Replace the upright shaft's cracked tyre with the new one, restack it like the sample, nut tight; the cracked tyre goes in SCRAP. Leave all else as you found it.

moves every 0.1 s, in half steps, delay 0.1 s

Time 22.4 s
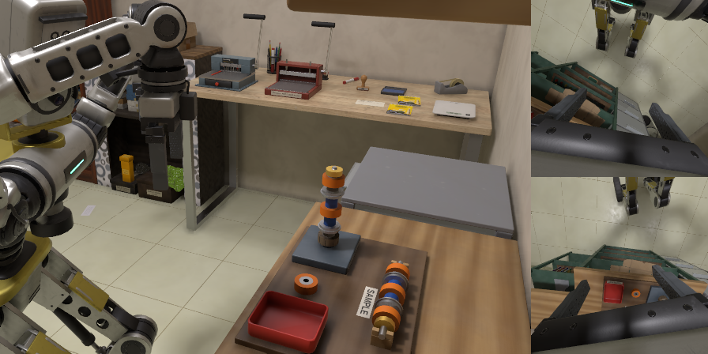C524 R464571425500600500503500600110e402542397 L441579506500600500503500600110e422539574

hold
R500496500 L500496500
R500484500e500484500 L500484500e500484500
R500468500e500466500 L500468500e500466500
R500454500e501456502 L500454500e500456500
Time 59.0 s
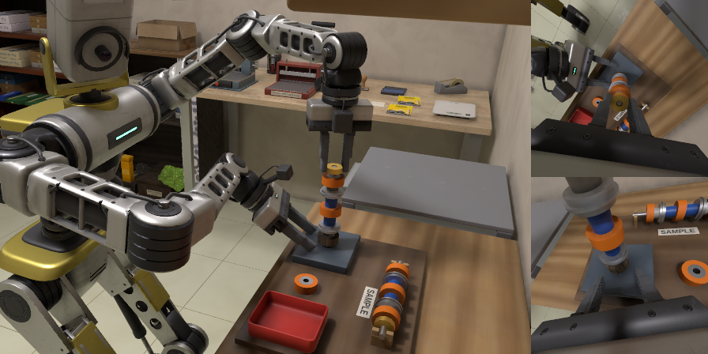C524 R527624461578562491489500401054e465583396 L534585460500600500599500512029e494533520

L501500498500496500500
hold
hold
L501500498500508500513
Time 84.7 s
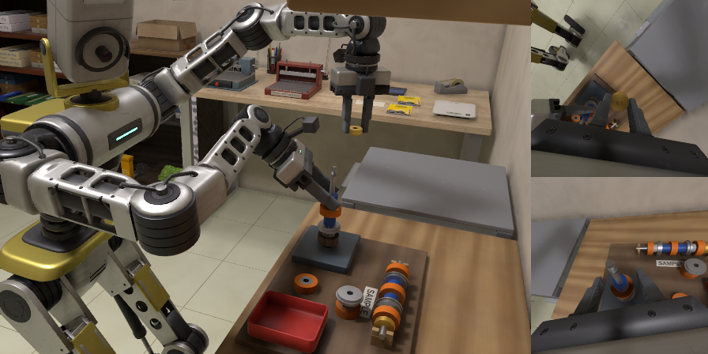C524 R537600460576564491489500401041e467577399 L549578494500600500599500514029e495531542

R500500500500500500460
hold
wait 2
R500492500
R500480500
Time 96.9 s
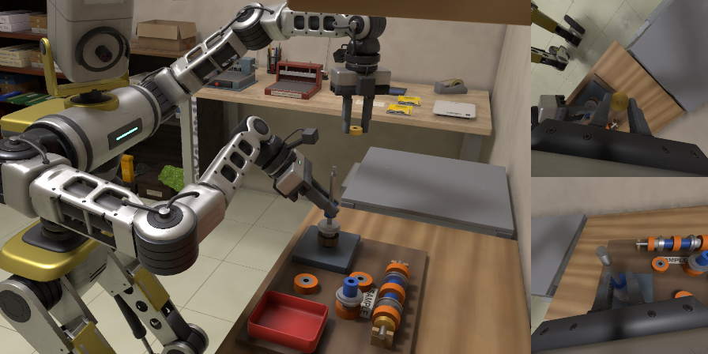C524 R536601460576564492489500401022e467584400 L549578494500600500599500514029e495531542

R500408500
R500406500
R499406502
R509424481
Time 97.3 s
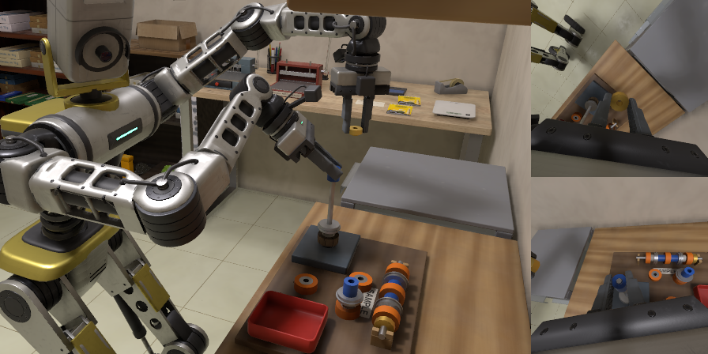C524 R536581460576564492489500401022e468572403 L549578494500600500599500514029e495531542

R523456446
R533498422
R534538421
R529568433
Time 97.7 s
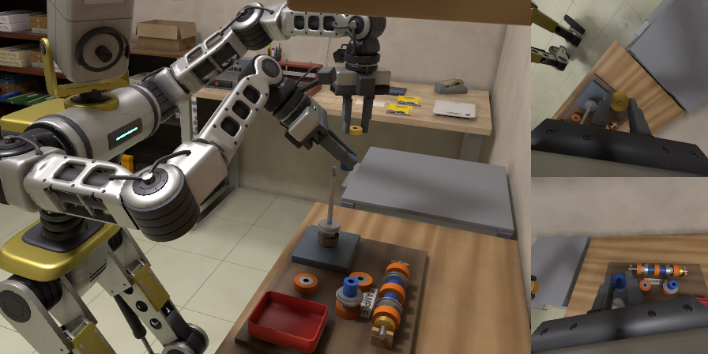C524 R542579446576565492489500401022e465573395 L549578494500600500599500514029e495531542

R522584447
R517594459
R512598468
R509602474
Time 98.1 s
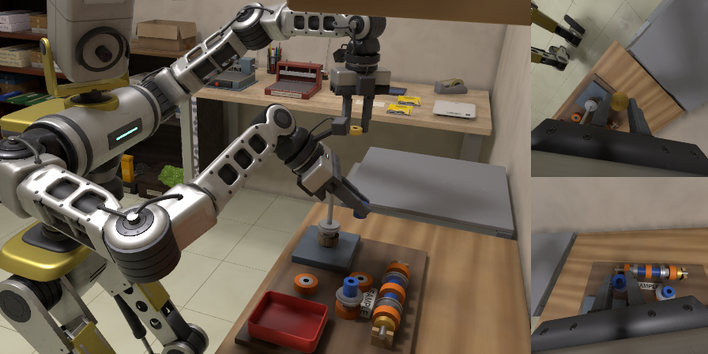C524 R546599436576564491489500401022e459585388 L549578494500600500599500514029e495531542

R510600477
R507590482
R503572490e487528494
R501550496
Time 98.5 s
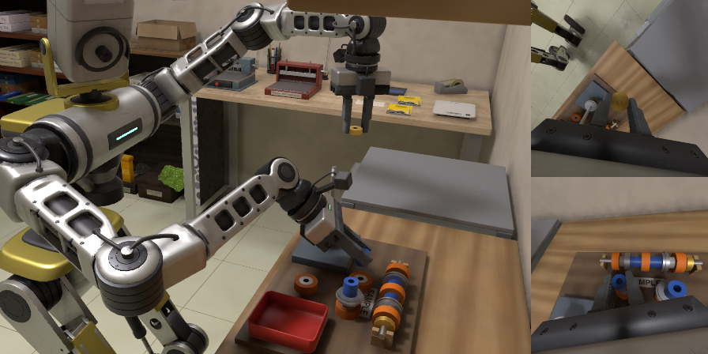C524 R548618432576564491489500401022e456594386 L549578494500600500599500514029e495531542

R500530497
R500514500
hold
hold
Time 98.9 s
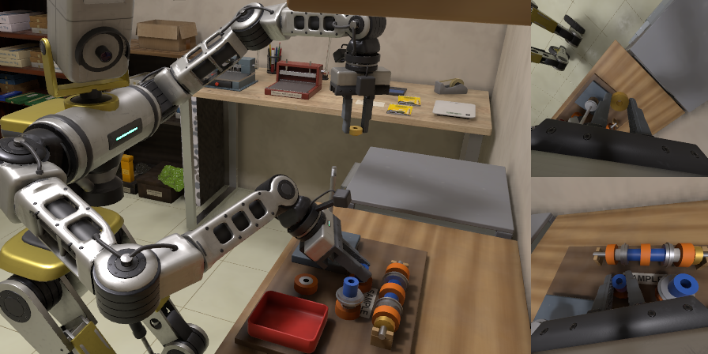C524 R548623432576564491489500401022e455595386 L549578494500600500599500514029e495531542

R500500500
hold
R500500500500500500536
hold
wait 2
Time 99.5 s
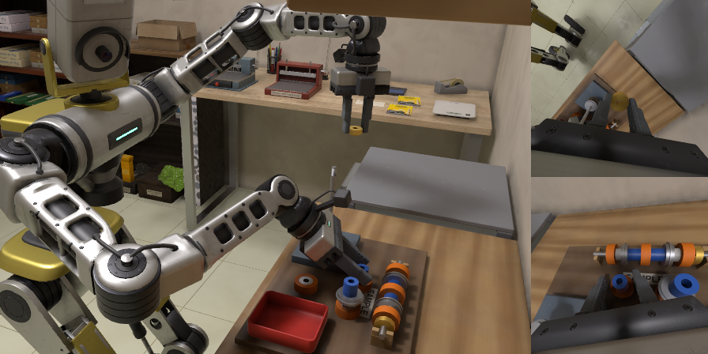C524 R548623432576564491489500401058e455596386 L549578494500600500599500514029e495531542

R497494500
R494482500
R486464504
R474444509
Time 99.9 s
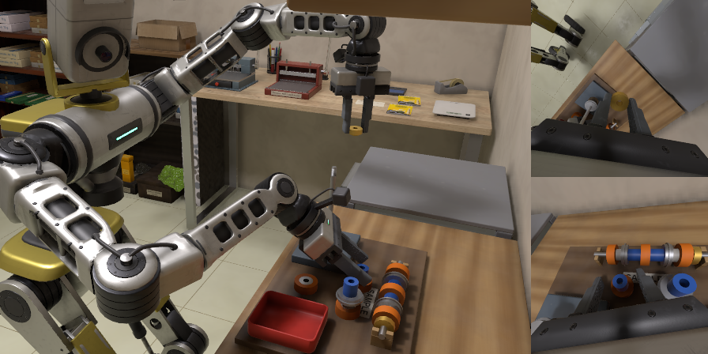C524 R547620432576564491489500401058e455594386 L549578494500600500599500514029e495531542

R459438520
R443448535
R436464550
R437478564
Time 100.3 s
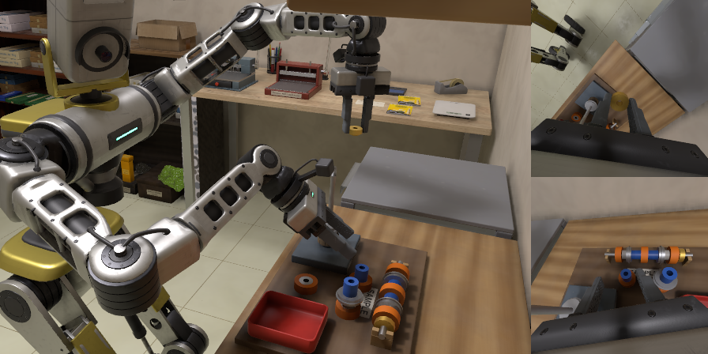C524 R537608438576564492489500401058e456590385 L549578494500600500599500514029e495531542

R442494574
R448508582
R473518574
R511528557e527504545
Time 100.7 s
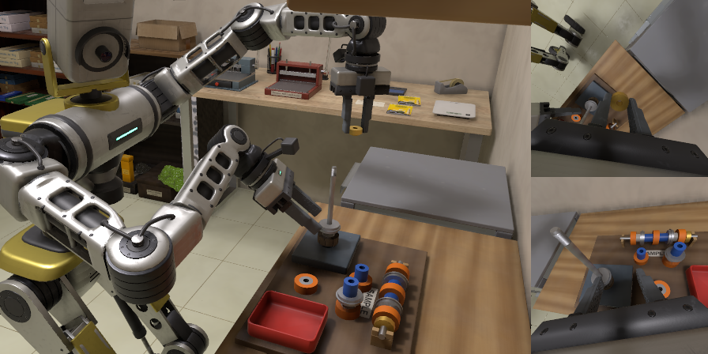C524 R525608454576564492489500401058e462591394 L549578494500600500599500514029e495531542

R538530533
R549524511
R543516500
R530508496
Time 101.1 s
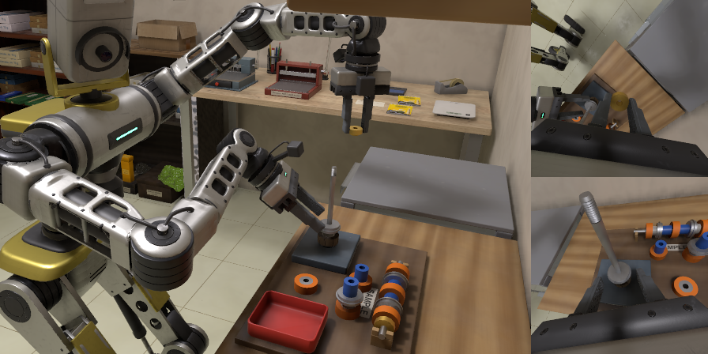C524 R533613460576564491489500401058e465592399 L549578494500600500599500514029e495531542

R517504499
hold
hold
hold
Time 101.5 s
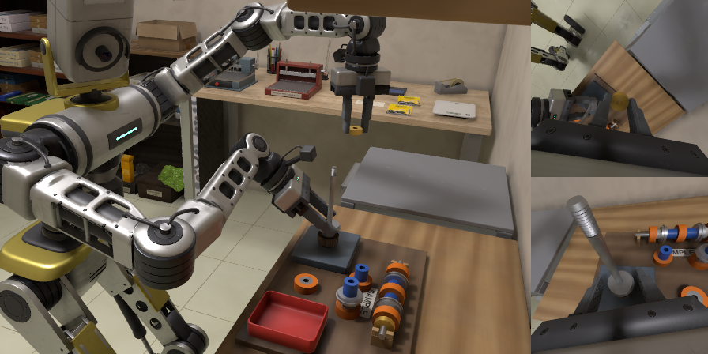C524 R536614460576564491489500401058e465592400 L549578494500600500599500514029e495531542

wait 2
R500500500500500500460
R500500500500500500460
R500500500500500500460
R500500500500500500490
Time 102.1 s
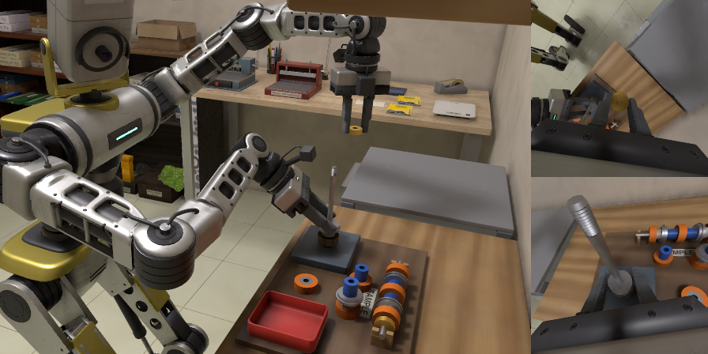C524 R536614460576564491489500401044e465592400 L549578494500600500599500514029e495531542

R500492500500500500490
R500476500500500500490
R500450500
R499424502
R499406502
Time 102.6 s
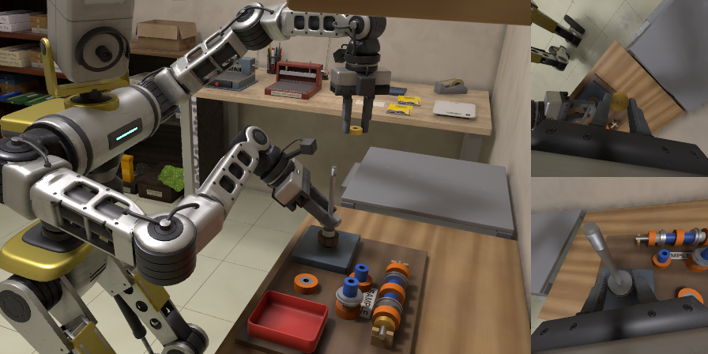C524 R536607460576564492489500401044e466587400 L549578494500600500599500514029e495531542

R500400500
R500400500
R500400500
R506422484
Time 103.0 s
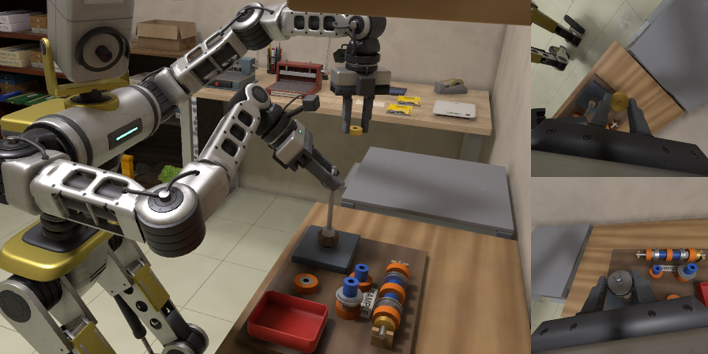C524 R536585460576565492489500401044e469575403 L549578494500600500599500514029e495531542

R519462456
R528506434
R529540433
R525562440
